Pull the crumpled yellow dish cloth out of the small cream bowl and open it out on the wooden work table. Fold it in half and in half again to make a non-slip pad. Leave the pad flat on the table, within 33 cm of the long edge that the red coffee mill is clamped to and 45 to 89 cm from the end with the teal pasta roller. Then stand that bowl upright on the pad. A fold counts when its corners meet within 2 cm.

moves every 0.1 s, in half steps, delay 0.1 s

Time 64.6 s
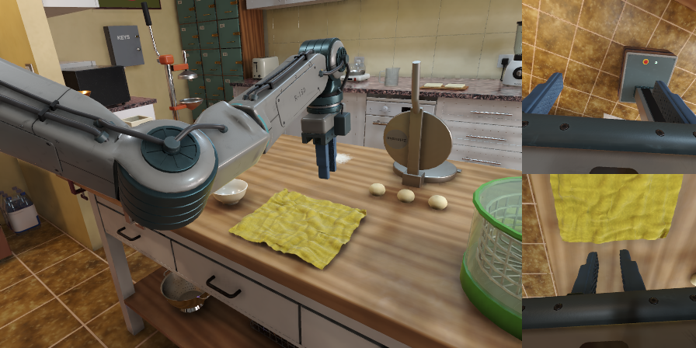C522 R530562408507600503554493584026e471531338 L274523493500600500592500461110e226408444

R505462530
hold
hold
hold
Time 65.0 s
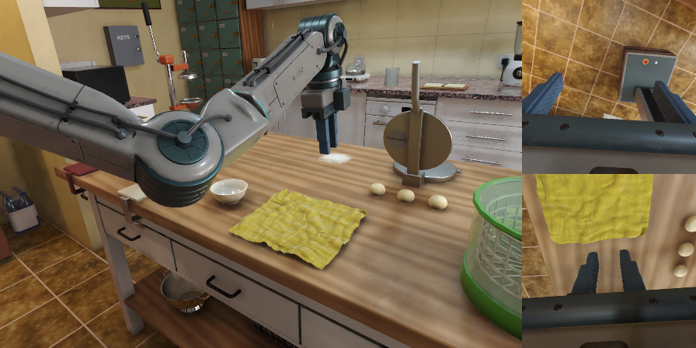C522 R531554415509599504558491581026e471531348 L274523493500600500592500461110e225408444

hold
hold
hold
R499508508
R500522520498500500500
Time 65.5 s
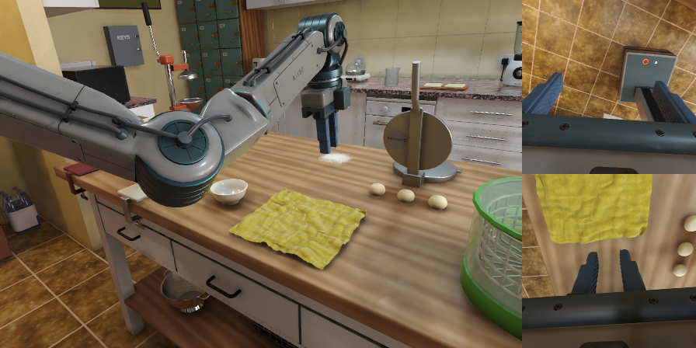C522 R532554415509599505558491581026e471531348 L274523493500600500592500462110e225408444

R500546540496500500500
R500566558496500502500
R499580572494500503500
R502588580494500503500
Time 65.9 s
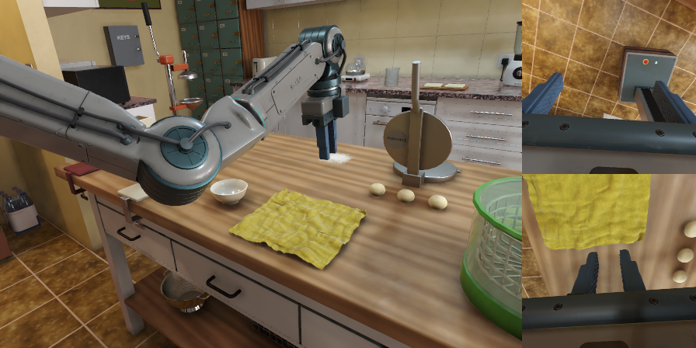C522 R532560420509600503558492581026e469534356 L274522492500600500592500461110e225408444

R500590582494500503500
R500592582494500503500
R500592580
R502592578494500501500
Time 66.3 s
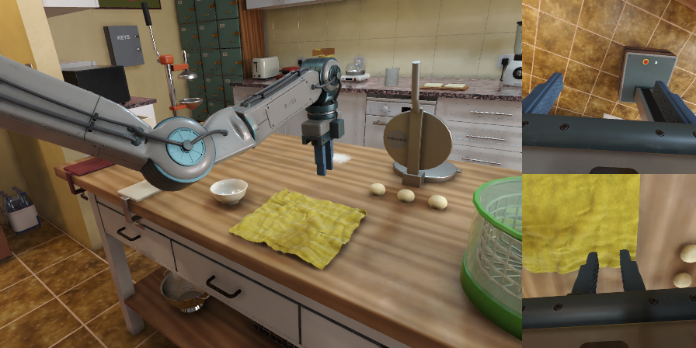C522 R533576434506600500558497581026e464537373 L274523493500600500592500461110e225408444

R501590572494500497500
R500588562491500493500
R498578542489500487500
R498566522486500481500
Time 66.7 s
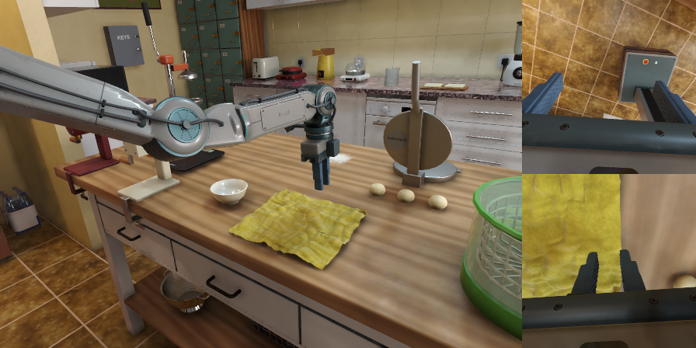C522 R533591446506600496558500581026e459531391 L274523493500600500592500461110e225408444

R499550506484500478500
R498538498483500476500
R498522496488500481500
hold
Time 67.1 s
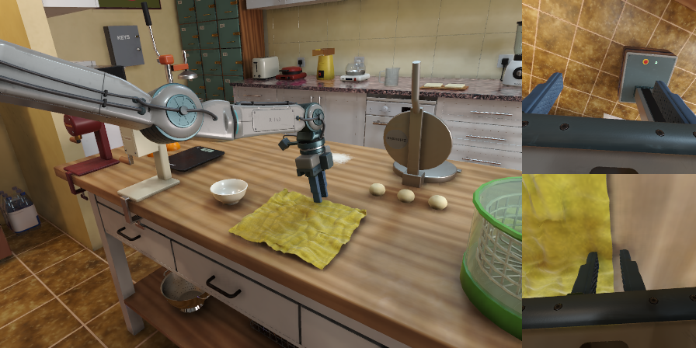C522 R533601449517598488558500581026e456527400 L274523493500600500592500461110e225408444

hold
R498500496
hold
hold
R498500496500500500474
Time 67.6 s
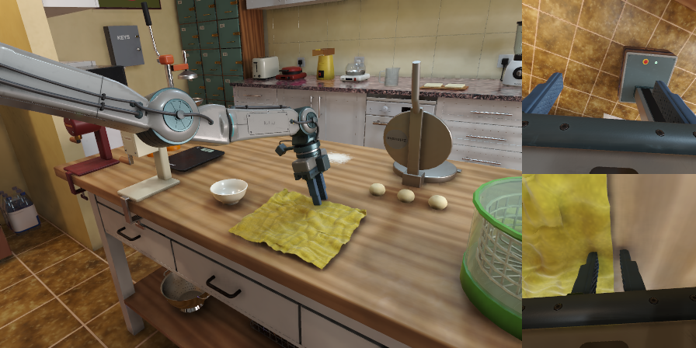C522 R533603449521596485558500581026e454529400 L274523493500600500592500461110e225408444

hold
hold
hold
hold
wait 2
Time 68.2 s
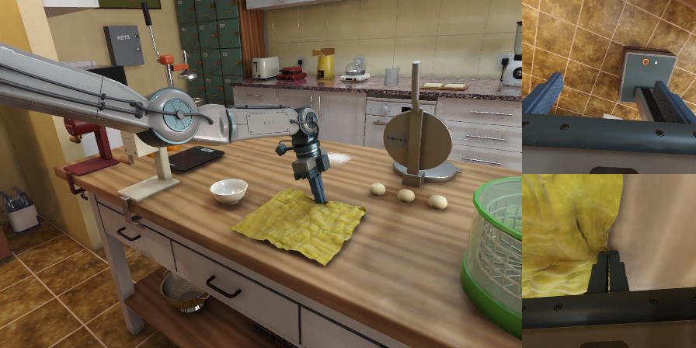C522 R533603449522596484558500581002e454529400 L274523493500600500592500461110e225408444

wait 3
R497488494505500506500
R495470490509500513500
R490444483519500524500
R483418476523502532500
R474404462523500532500
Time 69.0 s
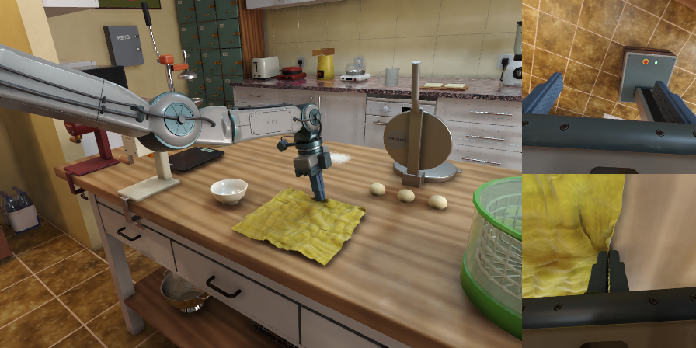C522 R533599449516598488558500581002e455531397 L274523493500600500592500461110e225408444

R465400449519500526500
R455408436
R447416429
R442430422506500501500
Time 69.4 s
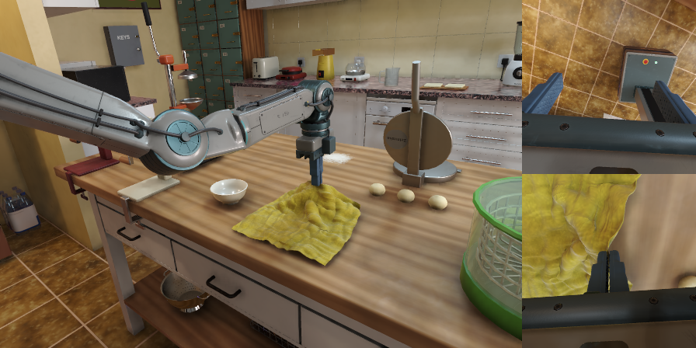C522 R529585442502600500559499581002e460537382 L274522492500600500592500461110e225408444

R439444416510500495500
R439470412519500488500
R439496412528500481500
R439520418536500476500
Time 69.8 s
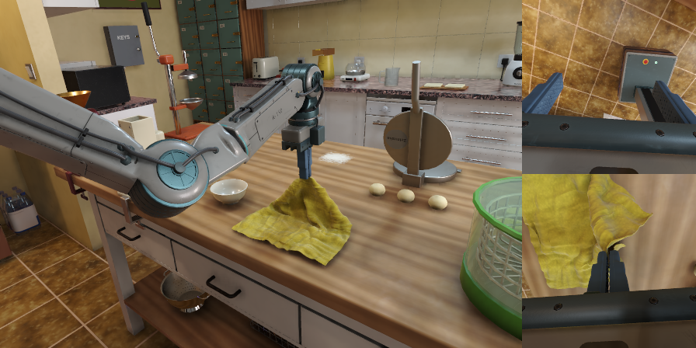C522 R520575429504600504559494581002e463544358 L274523493500600500592500461110e225408444

R442536425538498476500
R445550433538498476500
R448558441536498478500
R455552452530498483500
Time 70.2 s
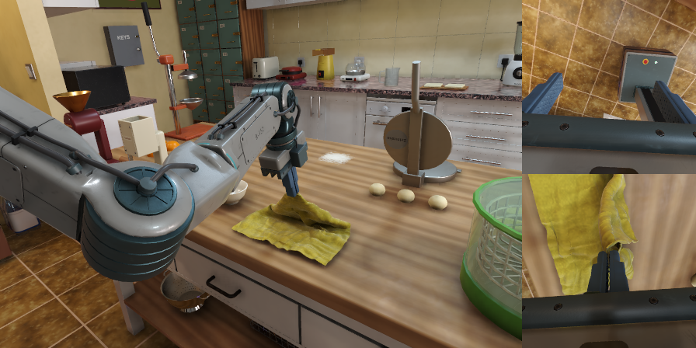C522 R512580416519595523556470577002e465536321 L274522492500600500592500461110e225408444

R464540465525498487500
R478524478515500492500
hold
R495502494
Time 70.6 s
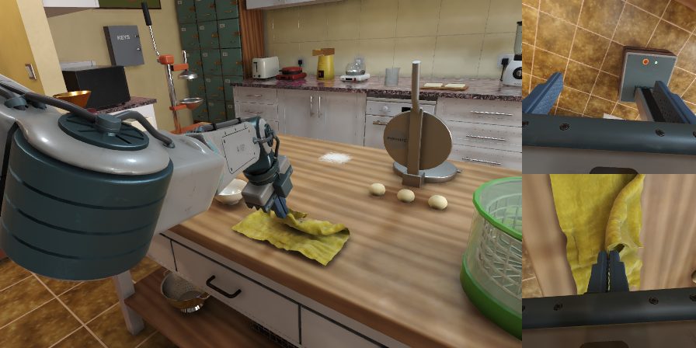C522 R506588410527589537552454572002e467520304 L274522493500600500592500462110e226408444

hold
hold
hold
R493506493502498498500
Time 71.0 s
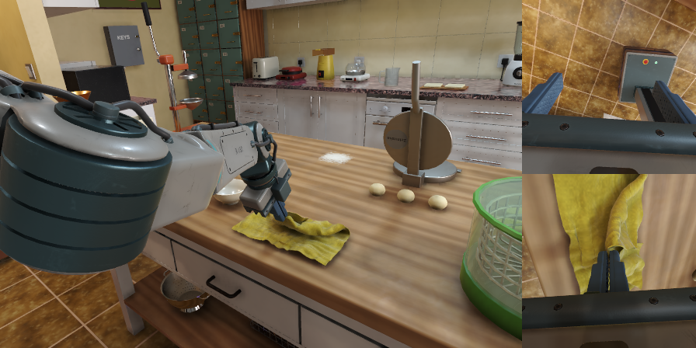C522 R505589410527589538552453572002e467519304 L274523493500600500592500461110e226408445

R491518489
R486532483504500498500
R484542480506500497500
R484542480506500495500
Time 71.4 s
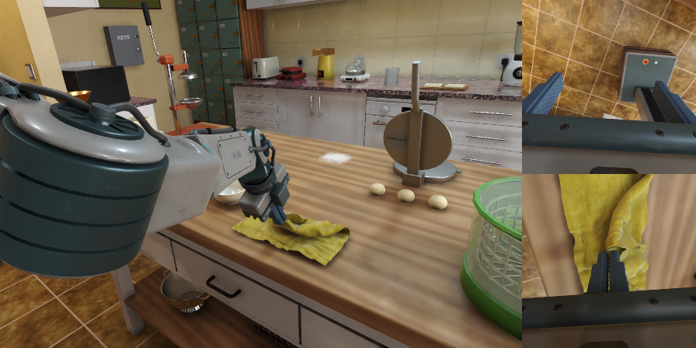C522 R504591408528588539551453572002e466519302 L274523493500600500592500461110e226408444

R486534483
R491520489
R493510495
hold
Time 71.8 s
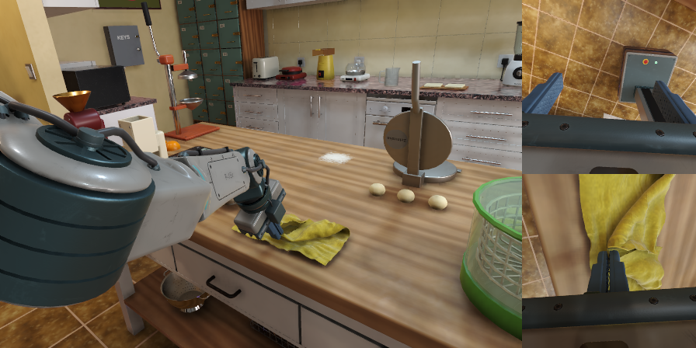C522 R502598406529587541550450570002e464522300 L274522492500600500592500461110e226408444

hold
hold
R498496498502500500522
hold
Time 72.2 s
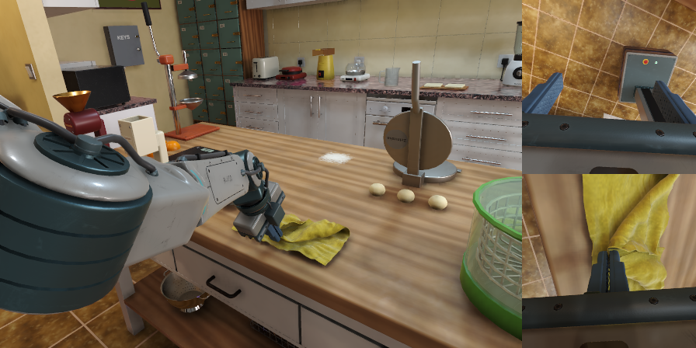C522 R502599406529587541550450570002e463523300 L274523493500600500592500461110e226408444

hold
hold
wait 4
R498496496498500500500
R493498489489500507500
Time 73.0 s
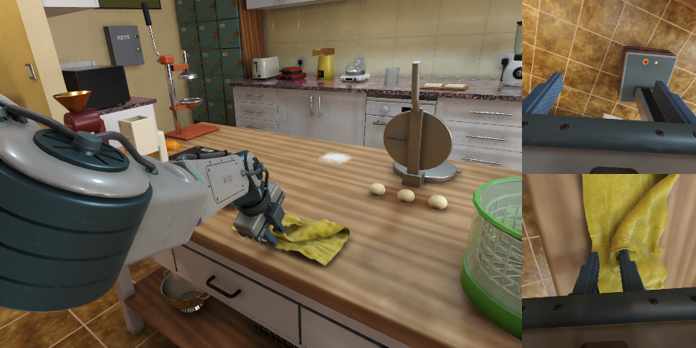C522 R502599406529586541550449570024e464522300 L274523493500600500592500461110e226408444

R488494481478500516500
R486474479466500524500
R488448481463500528500
R503424488464500524500
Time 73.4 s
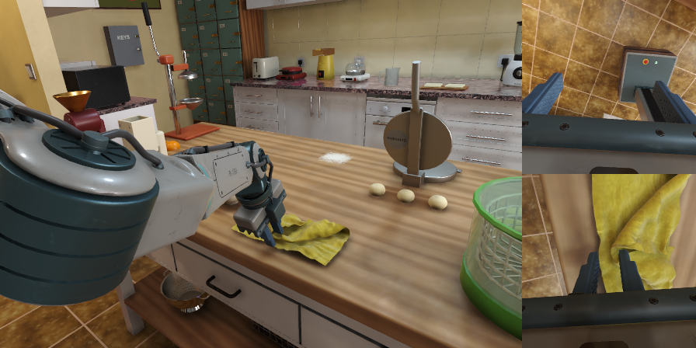C522 R501597403521593530554463576024e464523302 L274522492500600500592500461110e226408444

R522410496472500519500
R542398502479500514500
R559390508483500510500
R571384509485500508500
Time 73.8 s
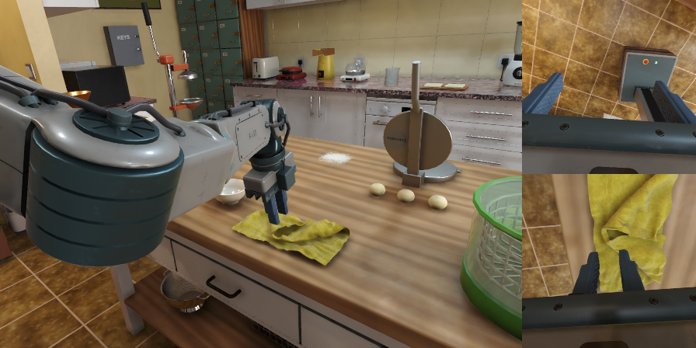C522 R505583403511598515557482580024e468521308 L274523493500600500592500461110e226408444

R573384511487500507500
R571388511486500505500
R563398510488500505500
R549418509490500503500
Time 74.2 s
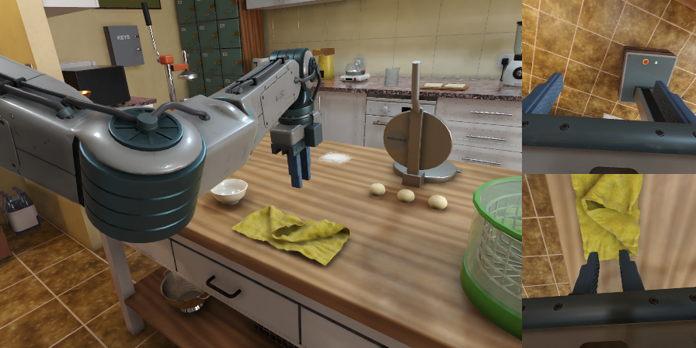C522 R517565405507600507558490581024e471523320 L274522493500600500592500461110e226408444

R535440505492500503500
R518464502
hold
hold
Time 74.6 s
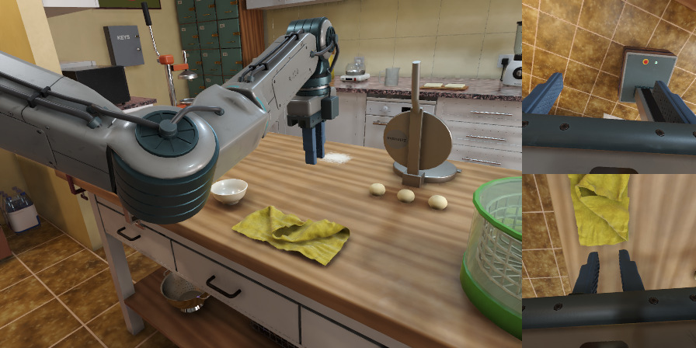C522 R523555406505600503558495581024e473526331 L274523493500600500592500461110e225408444

hold
hold
hold
R495512507500516500504
R493528515500534502500
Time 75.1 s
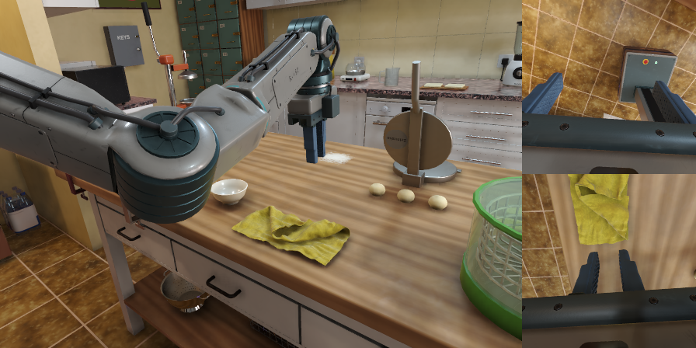C522 R523555406505600503558495581024e473526332 L274522493500600500592500461110e225408444

R489550525500558502500
R488564535500574504500
R484576540500584504500
R484580544500590504500
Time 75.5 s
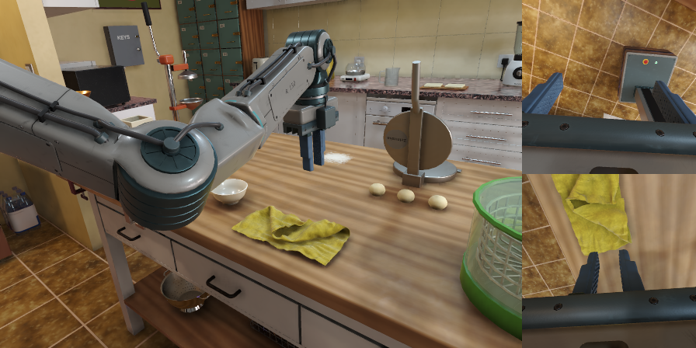C522 R522562409504600502577496564024e470532337 L274522493500600500592500461110e226408444

R482580544500590504500
R482578542500590504500
R484568536500578504500
R487552529500562504500
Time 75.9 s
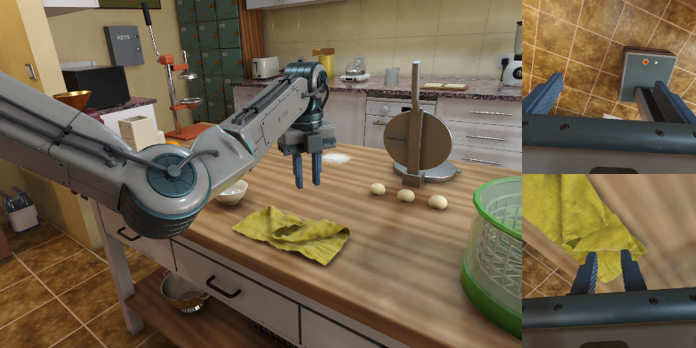C522 R520576416502600500598498518028e465541346 L274523493500600500592500461110e225408444

R492530519500538502500
R495514509500520500500
hold
hold
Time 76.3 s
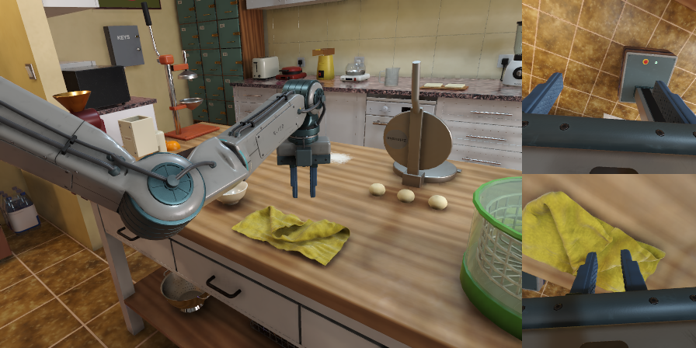C522 R519583421500600500600500491028e463545351 L274523493500600500592500461110e225408444

hold
hold
R500510496500496500500
R500528496500494500500
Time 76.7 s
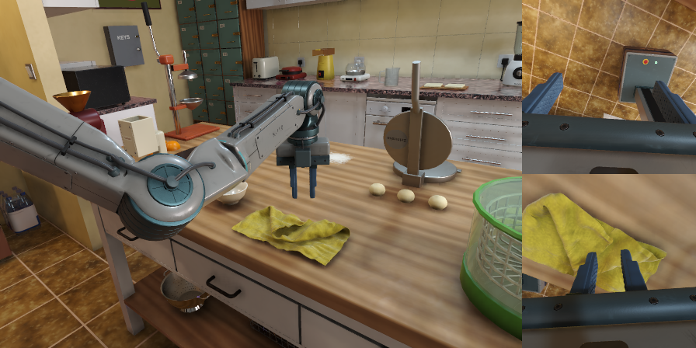C522 R518583421500600500599500490028e462545351 L274522493500600500592500461110e225408444

R499554494500490500500
R501572492502486500500
R501574492502486500500
R499564494
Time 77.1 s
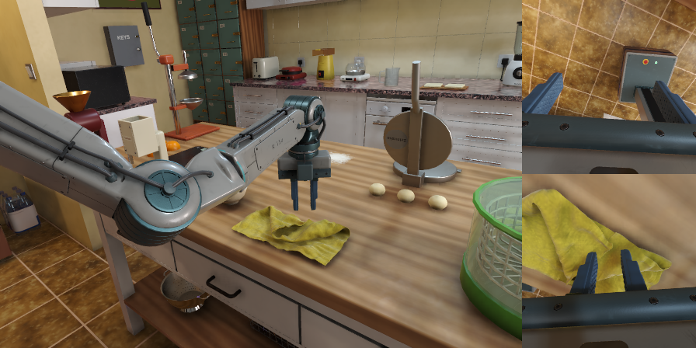C522 R519592420500600500600500495028e461547351 L274523493500600500592500461110e225408444

R498548496500494500500
R498534496
R498520498
hold
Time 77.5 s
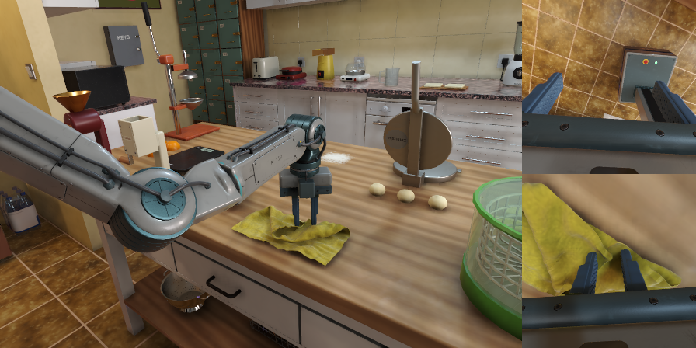C522 R519601419500600500600500499028e459550351 L274523493500600500592500461110e225408444

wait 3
R498496498500500500490
R498496498500500500490
R498496498500500500490
hold
hold
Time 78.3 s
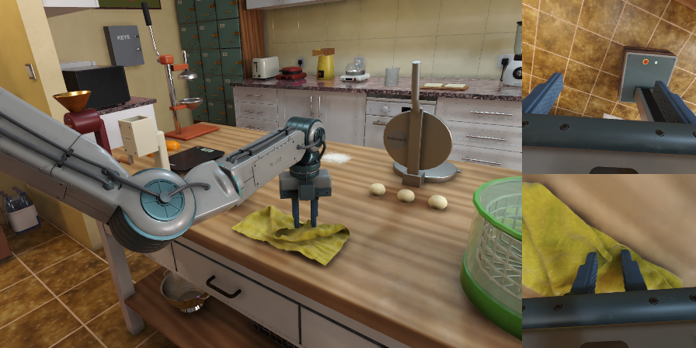C522 R519601419500600500600500499028e458550352 L274523493500600500592500461110e225408444

R498498498500500500491
R498498498500500500491
R498498498500500500491
hold
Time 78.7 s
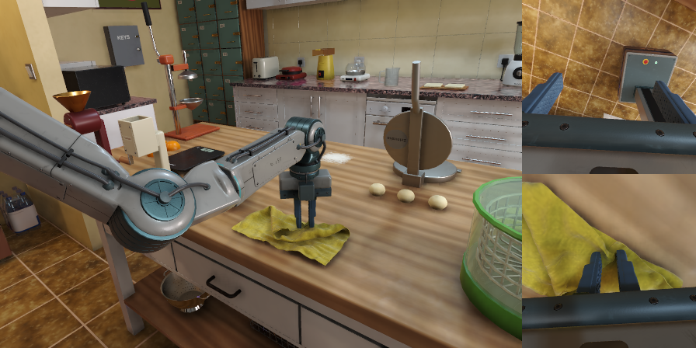C522 R519601419500600500600500499016e458550352 L274523493500600500592500461110e225408444

R500496498500500500495
hold
hold
hold
R498498498
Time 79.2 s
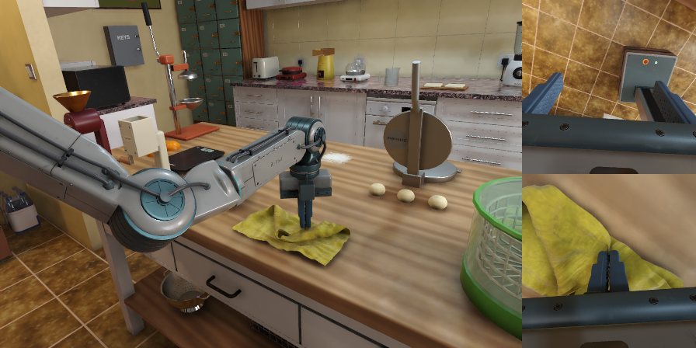C522 R519601419500600500600500499002e458550352 L274523493500600500592500461110e225408444

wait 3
R494486499
R488470499
R478446500500498500500
R466426499
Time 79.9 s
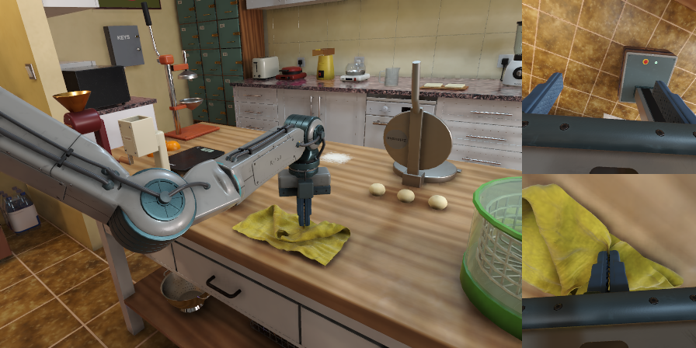C522 R518599419500600500600500499002e459550351 L274523493500600500592500461110e225408444

R448416499500496500500
R434416499500494500500
R416430501500492500500
R406446502500490500500
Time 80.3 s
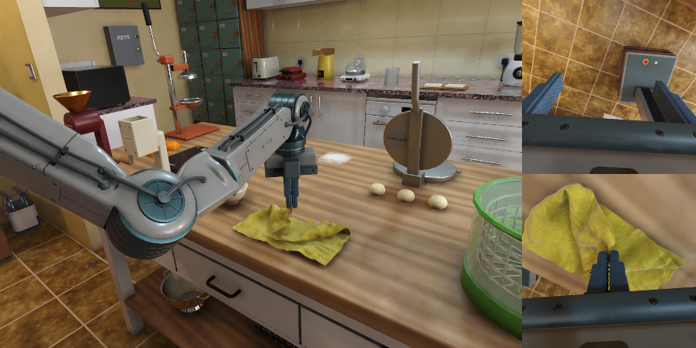C522 R510587420501600500600499502002e460548346 L274523493500600500592500461110e225408444

R398480502500490502500
R398510502500490502500
R406540502500492502500
R420554500500492500500
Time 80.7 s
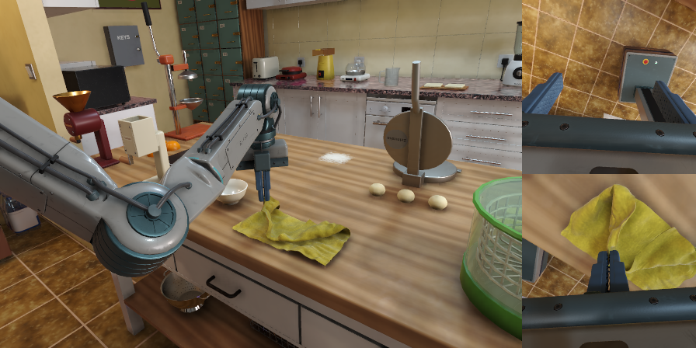C522 R494584420501600500600499507002e458551341 L274523493500600500592500461110e225408444

R438552500
R454540501500496500500
R472522501
hold
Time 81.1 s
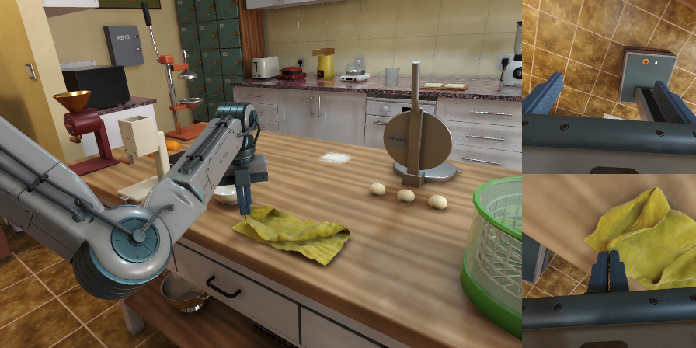C522 R484592421501600500599499510002e452557339 L274523493500600500592500461110e226408444

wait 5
R500498498
hold
hold
R494506499500498500500
R490514499
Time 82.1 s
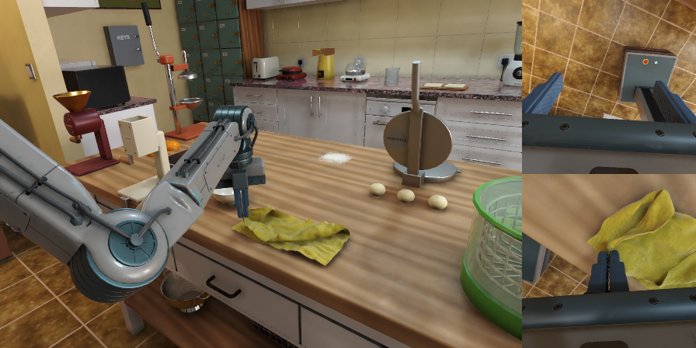C522 R484593421500600500599500510002e451558338 L274523493500600500592500461110e225408444

R482528502500496502500
R476534502
R476534502
R480528502500498500500
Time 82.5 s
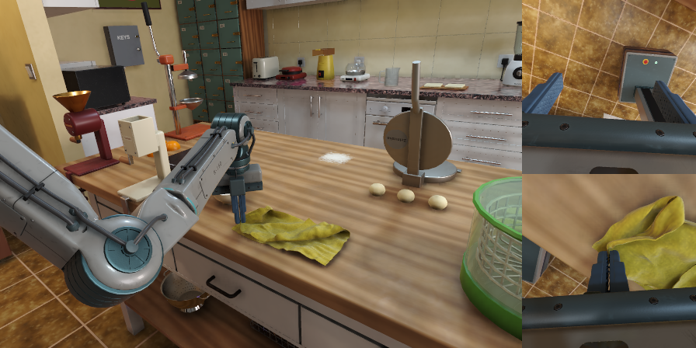C522 R481598421500600500599500512002e448560339 L274523493500600500592500461110e225408444

R486518499
R492508499500498500500
hold
hold
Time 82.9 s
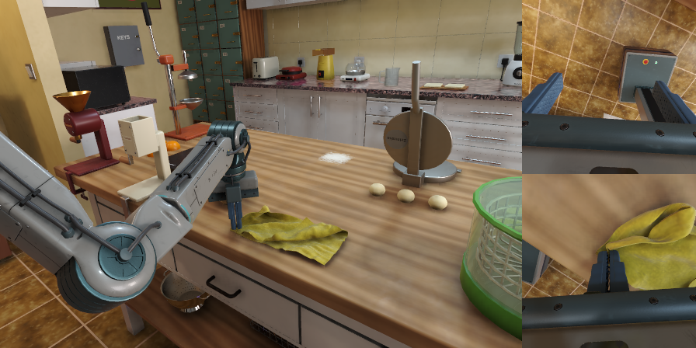C522 R479601421500600500599500513002e445563339 L274523493500600500592500461110e225408444

hold
hold
hold
R500496498500500500522
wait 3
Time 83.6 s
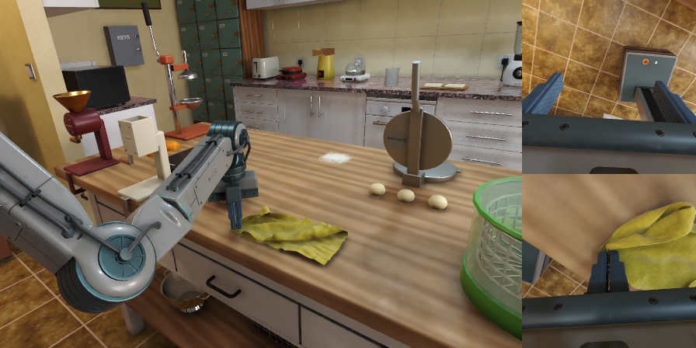C522 R479601421500600500599500513002e445563339 L274523493500600500592500461110e225408444

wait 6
R496498498
R484496498
R473490495
R473466495
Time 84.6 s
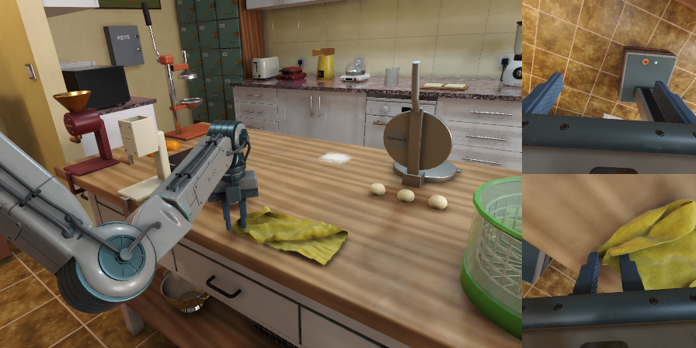C522 R478601421500600500599500513024e445563339 L274523493500600500592500461110e225408444

R487442491502494500500
R519424488502472500500
R551418485500446500500
R579418482500424500500
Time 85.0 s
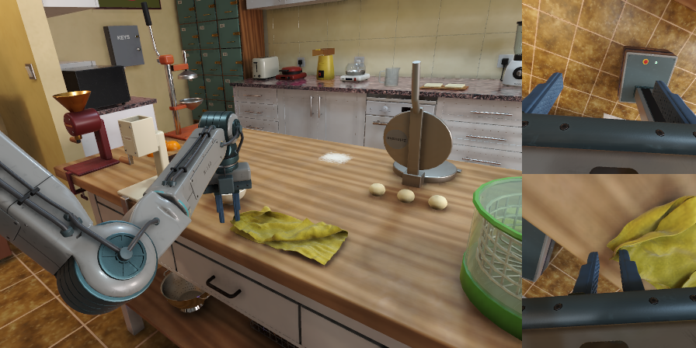C522 R476594420500600500599500517024e448561337 L274523493500600500592500461110e225408444

R593418481500414500500
R598424480500412500500
R599432484500412500500
R600446492502412498500
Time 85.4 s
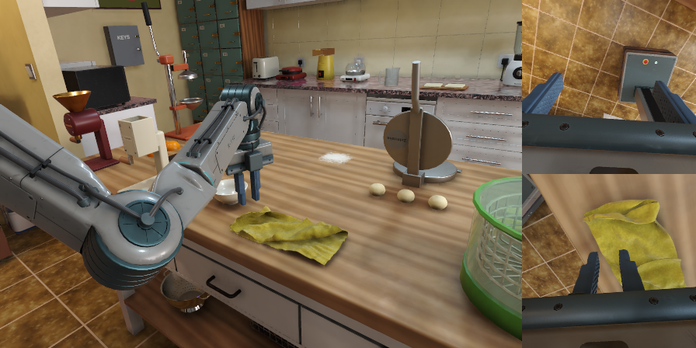C522 R490581418499600500582500558024e458550336 L274523493500600500592500461110e225408444

R600460498502410498500
R601470504502410498500
R597478506500414498500
R583482506500428498500
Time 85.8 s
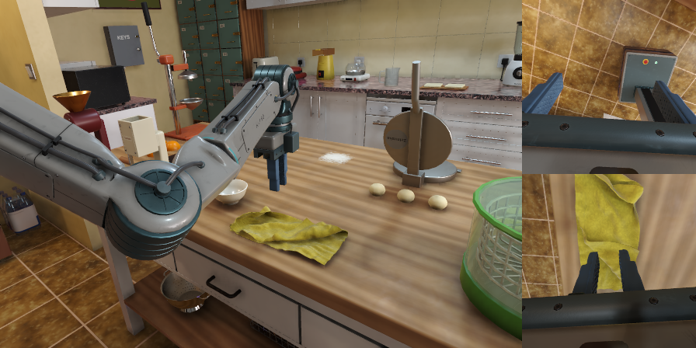C522 R506574417499600501544500590024e464543340 L274522493500600500592500461110e225408444

R563488504500444498500
R536492500500466498500
hold
hold
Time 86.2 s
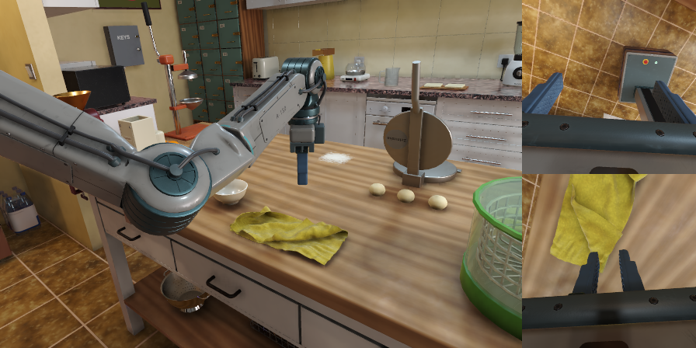C522 R518572418499600500510500599024e466540348 L274523493500600500592500461110e225408444

hold
R498496500
R498496500500500500503
R498504502500492500500
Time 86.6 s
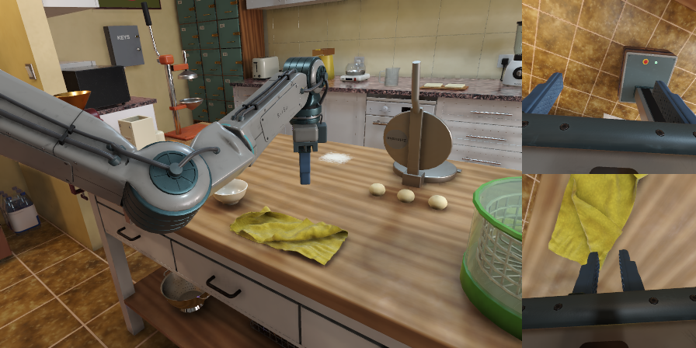C522 R519572418500600500508500600024e466540348 L274522493500600500592500461110e225408444

R498516502500480500500
R499536506500462500500
R499554510500444500500
R497566512500430500500
